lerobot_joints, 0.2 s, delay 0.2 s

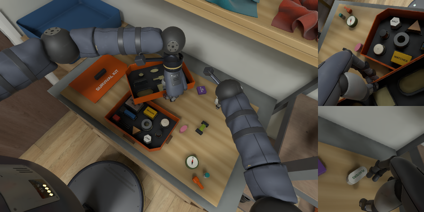R joints 82 42 -92 81 50 -68 73, 678 -280 69, -1 0 -100, 91 -41 -1, 45, tips 15 17 125, 24 77 126, 6 77 125, -10 41 66, -21 39 59. L joints 84 -1 -81 57 96 -87 -67, 556 -65 114, 19 28 -94, 52 78 34, 0, tips 15 -39 124, 23 -53 125, 7 -54 124, -10 -42 56, -22 -41 51. Torso joints 647. Base. Camera 254 -207 642, 40 22 -89, 56 -83 4
{"right_j1.pos": 81.8, "right_j2.pos": 41.8, "right_j3.pos": -91.6, "right_j4.pos": 80.5, "right_j5.pos": 50.0, "right_j6.pos": -67.8, "right_j7.pos": 72.7, "right_grip.pos": 47, "right_thumb_x.pos": 15.1, "right_thumb_y.pos": 16.9, "right_thumb_z.pos": 124.6, "right_index_x.pos": 24.1, "right_index_y.pos": 77.0, "right_index_z.pos": 125.7, "right_middle_x.pos": 6.0, "right_middle_y.pos": 77.3, "right_middle_z.pos": 125.1, "right_ring_x.pos": -9.6, "right_ring_y.pos": 40.6, "right_ring_z.pos": 65.9, "right_little_x.pos": -21.0, "right_little_y.pos": 38.9, "right_little_z.pos": 59.4, "left_j1.pos": 84.0, "left_j2.pos": -0.6, "left_j3.pos": -81.3, "left_j4.pos": 57.0, "left_j5.pos": 95.7, "left_j6.pos": -87.1, "left_j7.pos": -67.0, "left_grip.pos": 0, "left_thumb_x.pos": 14.9, "left_thumb_y.pos": -39.1, "left_thumb_z.pos": 123.9, "left_index_x.pos": 22.9, "left_index_y.pos": -52.6, "left_index_z.pos": 125.3, "left_middle_x.pos": 7.2, "left_middle_y.pos": -53.9, "left_middle_z.pos": 124.3, "left_ring_x.pos": -9.7, "left_ring_y.pos": -42.2, "left_ring_z.pos": 56.1, "left_little_x.pos": -21.9, "left_little_y.pos": -41.3, "left_little_z.pos": 50.7, "t1.pos": 646.6, "forward.pos": 0.0, "left.pos": 0.0, "turn_left.pos": 0.0}

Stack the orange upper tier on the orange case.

{"right_j1.pos": 81.5, "right_j2.pos": 31.0, "right_j3.pos": -90.5, "right_j4.pos": 64.7, "right_j5.pos": 48.4, "right_j6.pos": -75.4, "right_j7.pos": 82.4, "right_grip.pos": 47, "right_thumb_x.pos": 15.2, "right_thumb_y.pos": 16.8, "right_thumb_z.pos": 124.6, "right_index_x.pos": 24.0, "right_index_y.pos": 77.1, "right_index_z.pos": 125.7, "right_middle_x.pos": 6.0, "right_middle_y.pos": 77.0, "right_middle_z.pos": 125.5, "right_ring_x.pos": -9.7, "right_ring_y.pos": 40.7, "right_ring_z.pos": 65.3, "right_little_x.pos": -20.7, "right_little_y.pos": 38.9, "right_little_z.pos": 59.4, "left_j1.pos": 84.6, "left_j2.pos": -1.1, "left_j3.pos": -82.5, "left_j4.pos": 58.1, "left_j5.pos": 93.7, "left_j6.pos": -81.9, "left_j7.pos": -48.2, "left_grip.pos": 0, "left_thumb_x.pos": 18.0, "left_thumb_y.pos": -63.8, "left_thumb_z.pos": 113.1, "left_index_x.pos": 20.4, "left_index_y.pos": -40.5, "left_index_z.pos": 120.2, "left_middle_x.pos": 5.7, "left_middle_y.pos": -43.9, "left_middle_z.pos": 119.3, "left_ring_x.pos": -9.8, "left_ring_y.pos": -42.4, "left_ring_z.pos": 55.9, "left_little_x.pos": -21.6, "left_little_y.pos": -41.3, "left_little_z.pos": 50.6, "t1.pos": 646.4, "forward.pos": 0.0, "left.pos": 0.0, "turn_left.pos": 0.0}
